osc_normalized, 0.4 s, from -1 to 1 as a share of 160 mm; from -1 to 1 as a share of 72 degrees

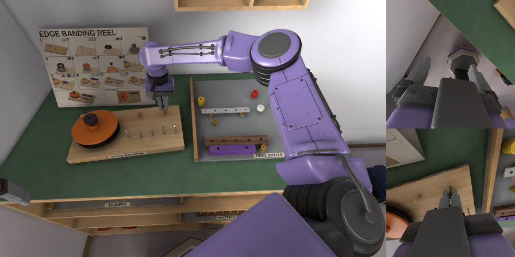R 605 -205 873, 0 0 -100, -49 -87 0, 9. L 428 276 950, 0 0 -100, 0 -100 0, 94. Base. Head -31 52. Camera 114 -39 1382, 52 -32 -79, -52 -85 0

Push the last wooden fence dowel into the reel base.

[0.002, -0.007, -0.061, 0.000, 0.000, 0.000, 1.00, 0.000, 0.000, 0.000, 0.000, 0.000, 0.000, -1.00, 0.000, 0.000, 0.000, 0.000, 0.000]
